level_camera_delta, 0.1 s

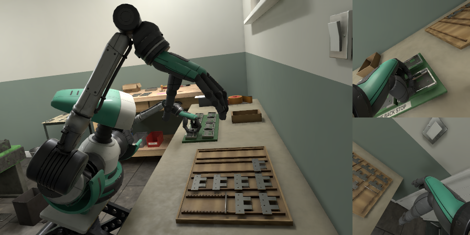R 20 130 520, -1 100 0, 99 1 -17, 96, tips 15 -12 123, 21 106 124, 4 106 125, -13 107 122, -28 104 102. L 43 431 1289, 11 97 -21, -97 15 19, 0, tips 18 -38 106, 19 -53 108, 7 -44 64, -10 -43 58, -21 -41 52. Base. Camera 1304, -3 25 97, 99 13 0

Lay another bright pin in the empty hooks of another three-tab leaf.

R500500500 L500500500500500500501t500504500i499495500m500500501r500500500l500500500 B500500500
